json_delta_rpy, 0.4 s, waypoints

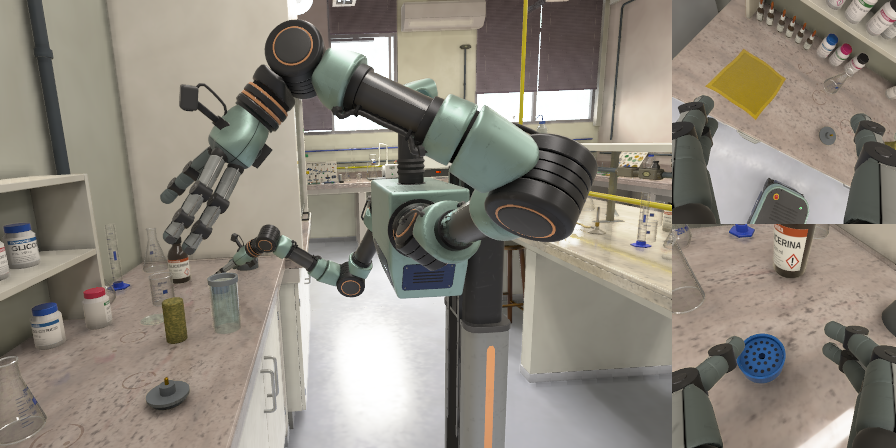R 624 -422 75, 73 -42 -54, -42 -90 13, 77, tips 0 -48 145, 12 46 146, -12 46 147. L 444 496 421, 67 12 -73, 39 -89 21, 126, tips 0 75 145, 12 -74 147, -12 -74 147. Base. Camera 267 990 493, -3 -98 -19, -100 4 -4

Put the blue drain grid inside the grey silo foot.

{"right": {"position": {"x": -0.4, "y": 28.8, "z": -4.1}, "rotation": {"roll": -0.1, "pitch": 0.1, "yaw": 1.2}, "thumb": {"thumb_x": 0.0, "thumb_y": -0.4, "thumb_z": 0.0}, "index": {"index_x": 0.0, "index_y": 0.5, "index_z": 0.0}, "middle": {"middle_x": 0.0, "middle_y": 0.5, "middle_z": 0.0}}, "left": {"position": {"x": 0.1, "y": 0.5, "z": -0.2}, "rotation": {"roll": 0.0, "pitch": -0.1, "yaw": 0.0}}, "base": {"forward": -0.2, "left": -0.2, "turn_left": 0.0}}
